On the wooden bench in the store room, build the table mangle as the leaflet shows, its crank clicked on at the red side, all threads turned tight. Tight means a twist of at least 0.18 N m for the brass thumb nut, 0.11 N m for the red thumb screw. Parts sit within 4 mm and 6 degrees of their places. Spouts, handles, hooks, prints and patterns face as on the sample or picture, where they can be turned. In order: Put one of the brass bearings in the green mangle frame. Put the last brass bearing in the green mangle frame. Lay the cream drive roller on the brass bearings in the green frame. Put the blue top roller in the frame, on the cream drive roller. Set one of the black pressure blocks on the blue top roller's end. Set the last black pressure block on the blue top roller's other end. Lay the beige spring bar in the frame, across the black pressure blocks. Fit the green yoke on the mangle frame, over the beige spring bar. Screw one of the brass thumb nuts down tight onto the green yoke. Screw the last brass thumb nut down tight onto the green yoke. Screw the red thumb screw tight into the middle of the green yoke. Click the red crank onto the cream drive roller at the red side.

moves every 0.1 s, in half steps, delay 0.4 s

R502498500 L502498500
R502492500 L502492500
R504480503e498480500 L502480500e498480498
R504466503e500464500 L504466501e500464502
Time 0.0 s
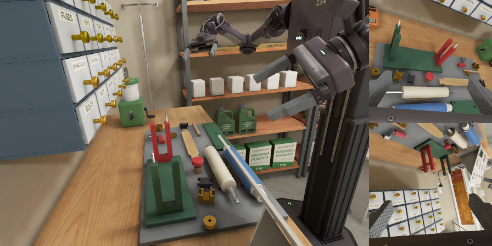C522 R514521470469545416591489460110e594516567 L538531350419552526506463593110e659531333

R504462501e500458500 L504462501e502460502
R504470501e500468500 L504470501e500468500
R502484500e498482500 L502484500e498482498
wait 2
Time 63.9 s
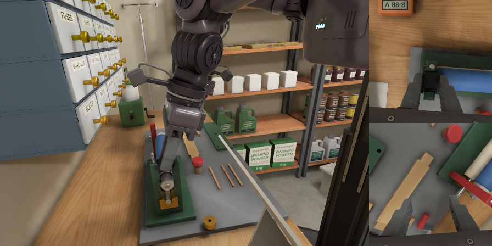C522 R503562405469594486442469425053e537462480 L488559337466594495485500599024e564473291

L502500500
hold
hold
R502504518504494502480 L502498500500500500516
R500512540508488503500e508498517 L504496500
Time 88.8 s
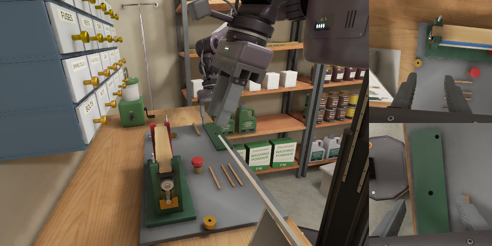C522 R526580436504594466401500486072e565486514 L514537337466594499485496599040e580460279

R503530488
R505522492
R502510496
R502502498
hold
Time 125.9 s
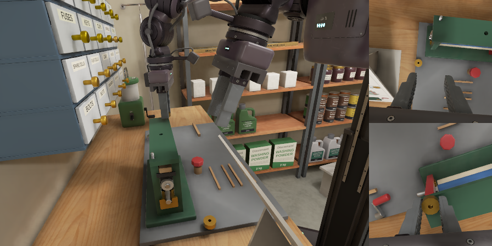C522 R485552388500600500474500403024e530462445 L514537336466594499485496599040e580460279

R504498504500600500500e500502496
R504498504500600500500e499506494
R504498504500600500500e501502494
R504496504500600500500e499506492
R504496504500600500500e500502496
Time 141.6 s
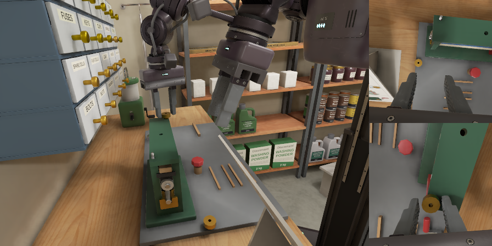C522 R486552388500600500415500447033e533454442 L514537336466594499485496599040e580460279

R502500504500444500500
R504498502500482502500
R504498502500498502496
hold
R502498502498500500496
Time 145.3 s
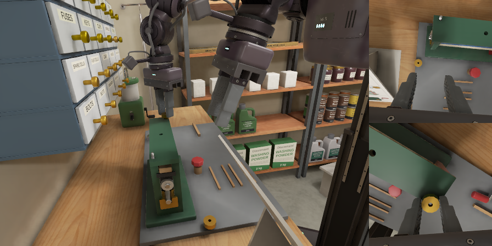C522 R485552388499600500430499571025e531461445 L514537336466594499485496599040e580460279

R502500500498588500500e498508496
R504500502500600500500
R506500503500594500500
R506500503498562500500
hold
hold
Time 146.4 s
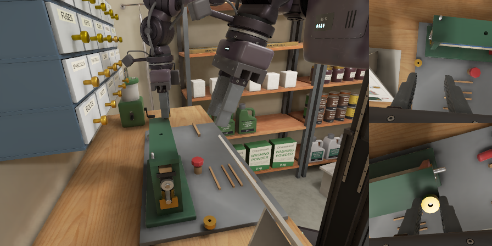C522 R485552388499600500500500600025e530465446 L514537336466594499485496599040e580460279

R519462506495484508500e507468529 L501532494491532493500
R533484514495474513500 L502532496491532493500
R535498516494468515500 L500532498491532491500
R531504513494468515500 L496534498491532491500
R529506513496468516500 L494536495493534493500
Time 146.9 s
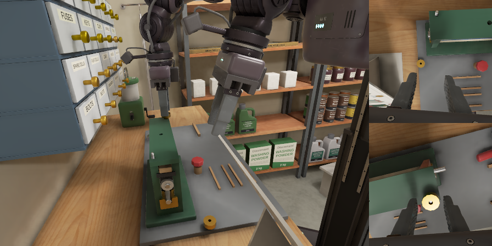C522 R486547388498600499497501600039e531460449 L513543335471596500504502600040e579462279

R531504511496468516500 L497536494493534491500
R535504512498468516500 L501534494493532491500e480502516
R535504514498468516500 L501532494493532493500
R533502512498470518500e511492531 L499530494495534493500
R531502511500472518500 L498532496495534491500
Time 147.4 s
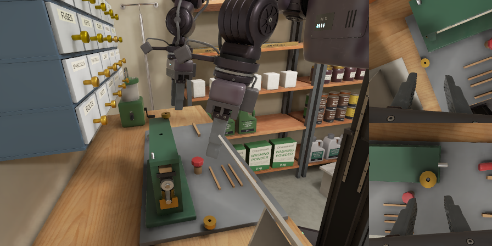C522 R494548391486599492470503595039e532458462 L512552334477597500533508594040e576464281

R525502509501478514500 L499534494495534491500
R517502506501484508500 L499534494495534493500
L499534494497534494500
R504500502500498502500 L499534494497534492500
L499532494497532492500
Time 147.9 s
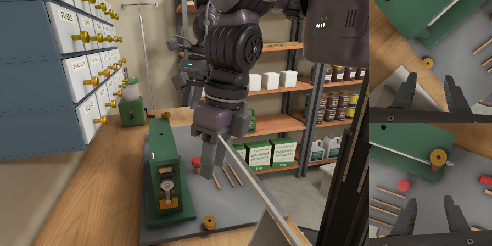C522 R503549394473595485443496582039e535456472 L511562332486599500562509578040e571465285

L498532496499532492500
L499532494499534492500
L499530494499532494500
L500524498500524496500
R502498500 L502516498500516496500
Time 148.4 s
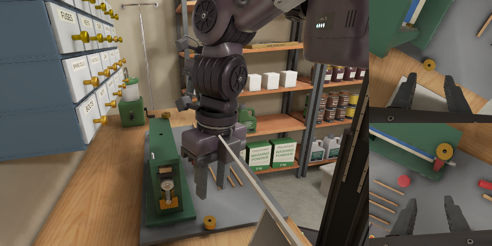C522 R505549395470594483437494577039e536456474 L510572330493600500584506553040e566468289

L500506498500508498500
hold
hold
hold
hold
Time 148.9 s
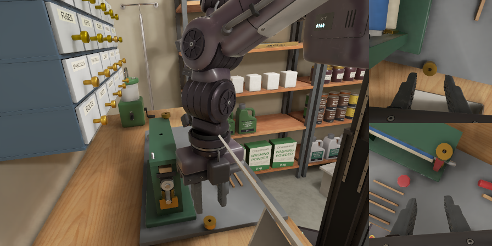C522 R504549395470594483437494578039e536456474 L509579328500600500595500530040e563471292

hold
R500500502 L502498502
hold
L502498502
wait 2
L508488515498494500500
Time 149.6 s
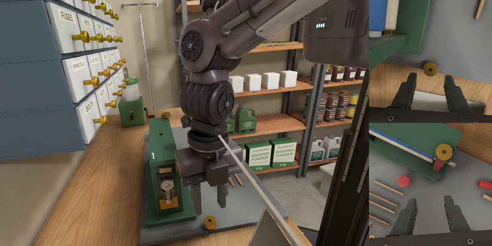C522 R504549395470594483437494578039e536456474 L509580328500600501596500529040e563471293

L515482532498486500500
L522490555500478500500
L529502571500472500500
L525508565500476500500
L517510544500476500500
L510506523500446500500e491514511
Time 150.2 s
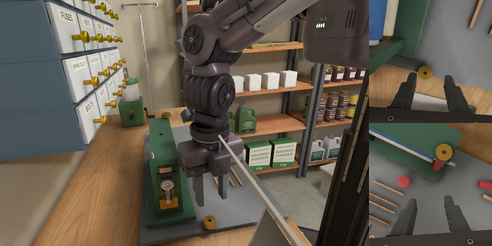C522 R504549395470594483437494578039e536456474 L511578333500600500593500536040e562470293

L505502507500412500500e498516500
L504500500500396502500
L504500498500394500500
L502498498500394500500
L502498500500394500500
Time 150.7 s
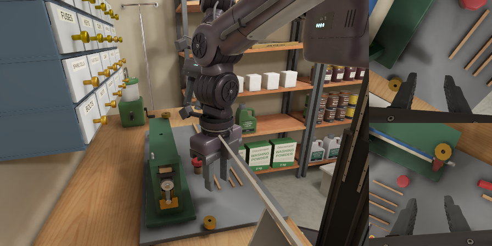C522 R504549395470594483437494578039e536456474 L515580346500600500564500577040e559475297

L502498502500394500500
L502498500500394502500
L502500500500394502500e502518498
L502500500500394500500
L502498500500394500500e498500504
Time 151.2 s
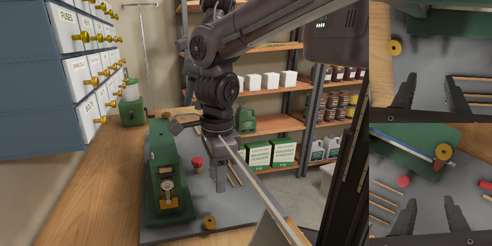C522 R504549395470594483437494578039e536456474 L516580346500600500477500597040e560481295

L502498500500394500500
L502498502500394500500e495496506
L504500500500394500500
L502496500500394500500e498498504
L504498500500394500500e495494506
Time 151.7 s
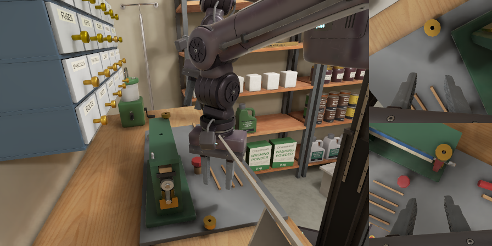C522 R504549395470594483437494578039e536456474 L515580345499600500405499531040e561485294

L502500500500394500500e498500504
L504500500500394500500e498502504
L502498500500394500500
L500498500500402500500e498504504
L496498485500434500500e496488504
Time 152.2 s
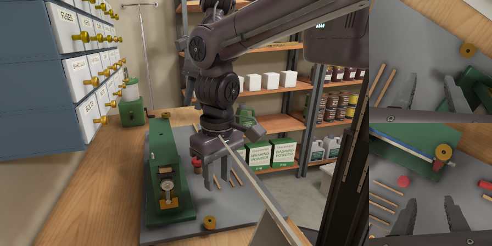C522 R504549395470594483437494578039e536456474 L516580346500600500424500435040e561484294

L489498469500466500500e502490496
L482500446500474500500e509496487
L475500431500472500500
L478498441500478500500
L486496460500486502500
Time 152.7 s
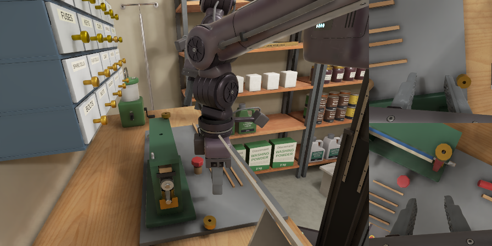C522 R504549395470594483437494578039e536456474 L514579342500600500497500400040e562484293

L496498481500492502500
hold
hold
hold
L502514500500498500500
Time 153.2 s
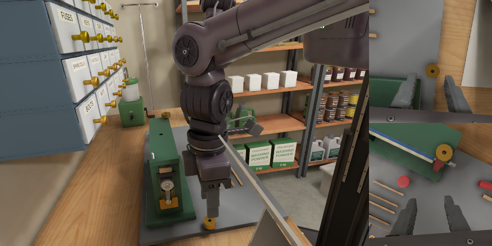C522 R504549394470594483437494578039e536456474 L509580329500600500516500401040e565484289

L504530498
L504536500500498500500
L504538500498496500500
L504532500
L504524500500500500500
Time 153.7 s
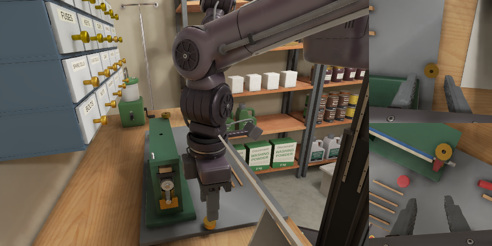C522 R504549395470594483437494578039e536456474 L509582329500600500517500401040e565484289

R504498500
L502502502
hold
L502498500500500500460
hold
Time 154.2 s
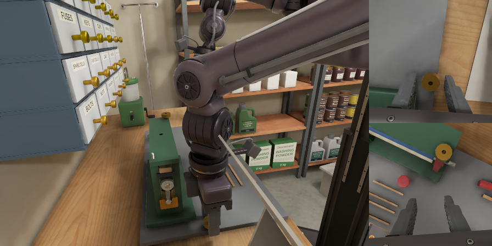C522 R504549395470594483437494578039e536456474 L509591329500600500518500402040e564490291

hold
hold
hold
hold
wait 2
L502488502
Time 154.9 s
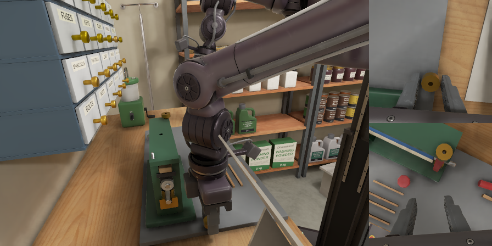C522 R504549395470594483437494578039e536456474 L509591329500600500518500402024e564490291

L502468502
L502446504e498472498
L503424506500498500500e496458498
Re498504500 L503408510500496500500e498440500
L501402514500496500500e495422508
L496398518500494500500e494416515
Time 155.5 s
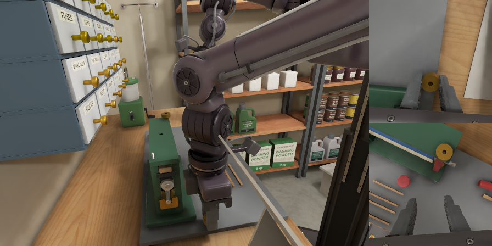C522 R504549394470594483437494578039e536456474 L509586329500600500518500402024e565486290

L490398517500492498500e493422523
L472408515500486498500e486434537
L444426514500478500500e472450557
L422450512500472500500e458470574
L408476510500468500500e448498587
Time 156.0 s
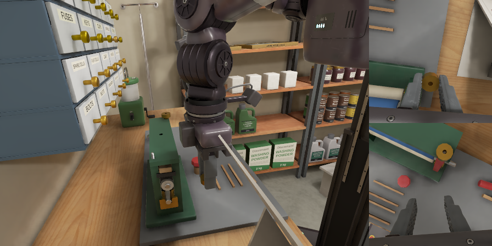C522 R504549394470594483437494578039e536456474 L508560332500600500522500403024e565465291

L419498507498472502500e453518581
L447512504498482502500
L474512501500490502500
hold
hold
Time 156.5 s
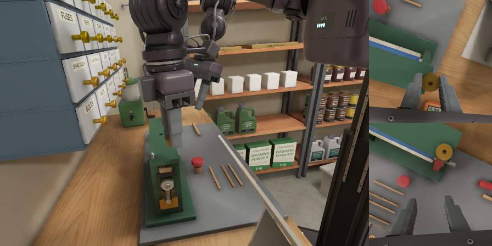C522 R504549395470594483437494578039e536456474 L491546335501600501543500410024e557458306

hold
hold
hold
hold
L504502500
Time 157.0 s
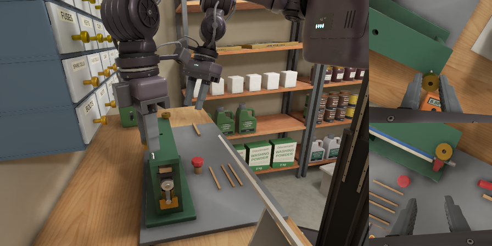C522 R505549395470594483437494577039e536456474 L483548336500600500551500414024e553462313

hold
hold
hold
L506502501
L508506501
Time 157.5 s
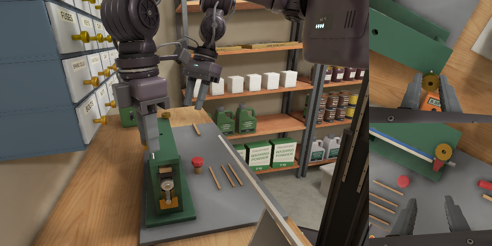C522 R504549395470594483437494578039e536456474 L483549336500600500551500414024e553462313

L506510501
L504510500
L504510500
L504510500
L504506500
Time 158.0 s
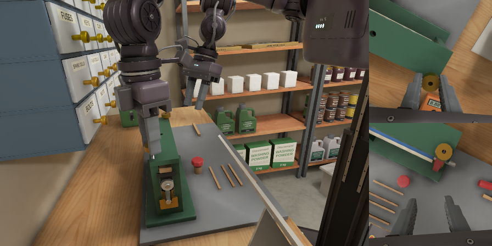C522 R504549395470594483437494578039e536456474 L483550336500600500551500414024e553462313

hold
L504504500
hold
L504504500502508500505
L504504500502546500500
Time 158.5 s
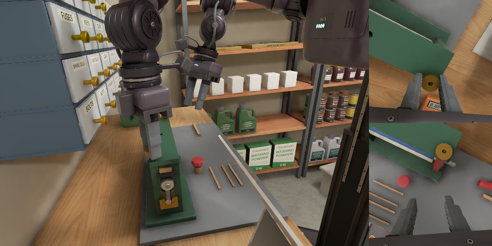C522 R504549395470594483437494578039e536456474 L483552336500600500551500414024e553464313

L504504500500586500500e499486514
L504504500500604500500
L504504500500608500500
L504504500500610500500e497496512
L504504500500610500500e495504510
L504504500500608500500e495506508
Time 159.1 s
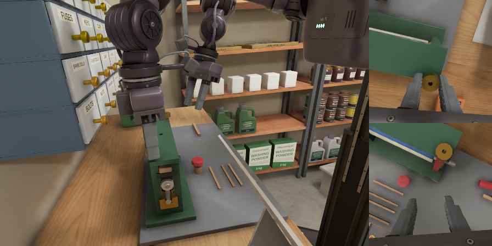C522 R504549395470594483437494578039e536456474 L483552336500600500520500402024e553462313

L504504500500608500500e495506508
L504504500498608500500e495508508
L504502500498608500500e495510508
L504502502500608500500e495510506
L504504502500610500510e495508506
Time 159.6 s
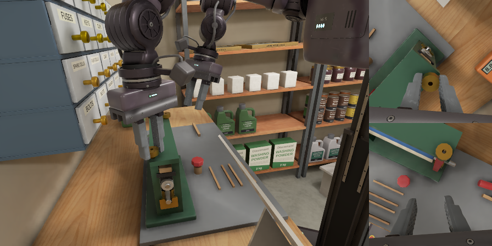C522 R504549395470594483437494578039e536456474 L483552336500600501419500441024e553459314

L504504502500610500509e495508508
L504502500500602500500
L504502500500562500500
L506502501500514500500
L504500502500462500500
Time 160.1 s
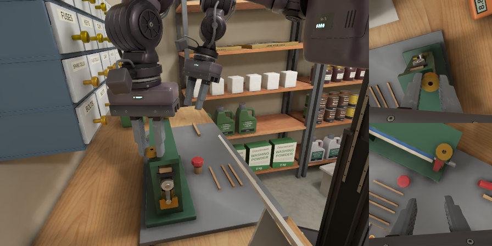C522 R504549395470594483437494578039e536456474 L483552336500600500404500530024e553459314

L504498500500420500500
L504498498500404500500
L504498498500400500500
L504500500500400500500
L504500500500400500500e495512506
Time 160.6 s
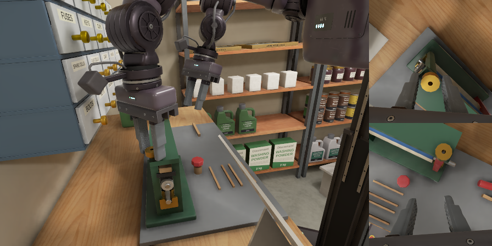C522 R504549395470594483437494578039e536456474 L483553336500600500420500560033e553459314

L504500498500400500500e495504510
L504498500500402500500e495506510
L504498500500400500500e495504512
L504498500500400500500e497500510
L504498500500400500500e495506510
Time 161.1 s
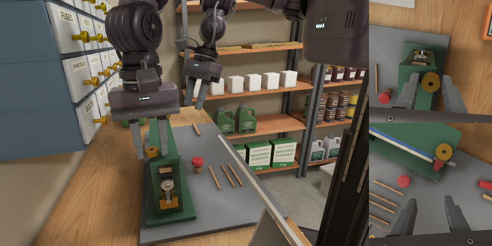C522 R504549395470594483437494578039e536456474 L483553336500600500408500461033e553464312

L504498500500400500500e495504512
L504500500500400500500
L504498500500400502496e495506508
L504500498500400500500
L504498500502408500496
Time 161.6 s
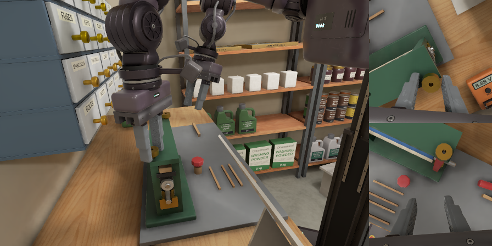C522 R504549395470594483437494578039e536456474 L483552336500600500470500405033e553464312

L504500500502444500496
L502498498500482500500
L504498500500498500496
hold
L504498500500500500496
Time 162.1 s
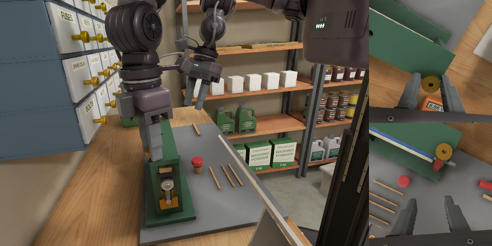C522 R504549395470594483437494578039e536456474 L484553336500600500560500420029e552467311

hold
L504498500500500500496
L504498500500500502505
hold
hold
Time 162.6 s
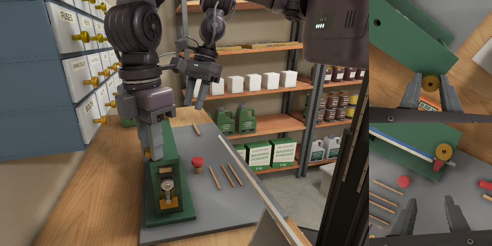C522 R504549395470594483437494578039e536456474 L483553336500600500566500425025e552467311

L504498500500544500500e496488516
L504498500500586500500
L504498500500598500500
L504498500498598500500
L504498500500600500500e498480518
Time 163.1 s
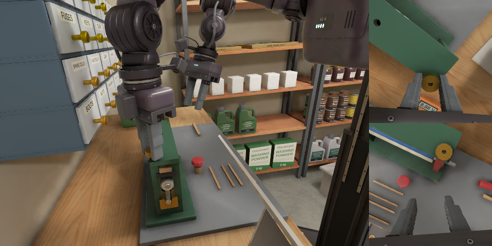C522 R504549395470594483437494578039e536456474 L483553336500600500566500425024e552467311

L504498500500600500500
L504498500498600502500
L504498500498600500500e499496512
L504498500500600500500e495508510
L504498500500598500500e495510506
